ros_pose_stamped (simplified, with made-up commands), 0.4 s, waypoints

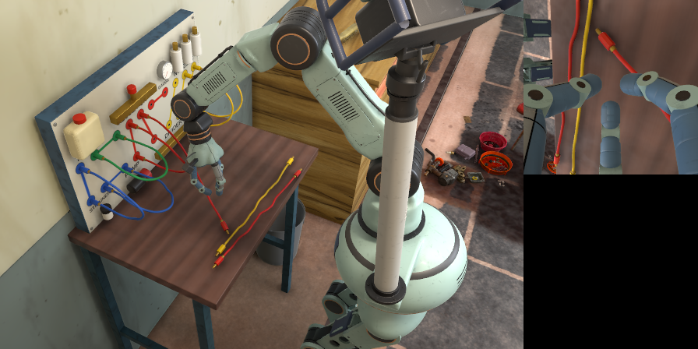R 413 108 957, -30 14 -94, 86 -38 -33, 20, tips 0 -18 147, 16 9 147, -15 9 147. Base. Camera -132 911 1948, 32 -64 -70, -89 -45 1
pose: {position: {x: 0.4134, y: 0.1078, z: 0.9571}, orientation: {x: -0.826, y: -0.539, z: 0.089, w: 0.142}}
gripper: {position: 0.0197}
thumb: {thumb_x: 0.0000, thumb_y: -0.0177, thumb_z: 0.1469}
index: {index_x: 0.0156, index_y: 0.0091, index_z: 0.1470}
middle: {middle_x: -0.0154, middle_y: 0.0088, middle_z: 0.1467}
base: {forward: 0.0000, left: 0.0000, turn_left: 0.000}

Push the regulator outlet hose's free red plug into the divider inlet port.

pose: {position: {x: 0.4059, y: 0.1157, z: 0.9145}, orientation: {x: -0.847, y: -0.489, z: 0.104, w: 0.182}}
gripper: {position: 0.0199}
thumb: {thumb_x: 0.0000, thumb_y: -0.0181, thumb_z: 0.1470}
index: {index_x: 0.0155, index_y: 0.0091, index_z: 0.1471}
middle: {middle_x: -0.0160, middle_y: 0.0094, middle_z: 0.1469}
base: {forward: 0.0001, left: -0.0001, turn_left: 0.000}
